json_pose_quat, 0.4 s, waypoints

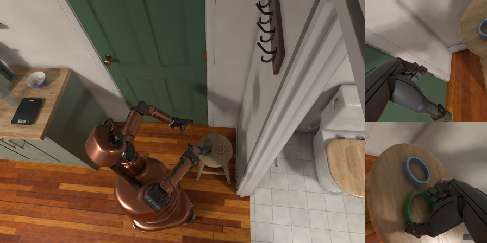R 525 25 461, 1 0 -100, 98 -18 1, 60, tips 13 6 104, 18 78 106, 3 78 105, -11 73 102. L 542 252 552, 0 -2 -100, -100 1 0, 80, tips 13 7 104, 18 -86 105, 3 -86 105, -11 -86 102. Camera 96 -536 2317, 22 43 -88, 78 -62 -10
{"right": {"position": [0.525, 0.025, 0.461], "rotation": [0.002, 0.767, 0.641, 0.003], "gripper": 0.060, "thumb": [0.013, 0.006, 0.104], "index": [0.018, 0.078, 0.106], "middle": [0.003, 0.078, 0.105], "ring": [-0.011, 0.073, 0.102]}, "left": {"position": [0.542, 0.252, 0.552], "rotation": [0.005, 0.704, -0.710, 0.006], "gripper": 0.080, "thumb": [0.013, 0.007, 0.104], "index": [0.018, -0.086, 0.105], "middle": [0.003, -0.086, 0.105], "ring": [-0.011, -0.086, 0.102]}}

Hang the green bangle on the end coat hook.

{"right": {"position": [0.525, 0.024, 0.474], "gripper": 0.044, "thumb": [0.013, 0.024, 0.103], "index": [0.018, 0.067, 0.106], "middle": [0.003, 0.070, 0.105], "ring": [-0.010, 0.070, 0.102]}, "left": {"thumb": [0.013, 0.007, 0.105]}}
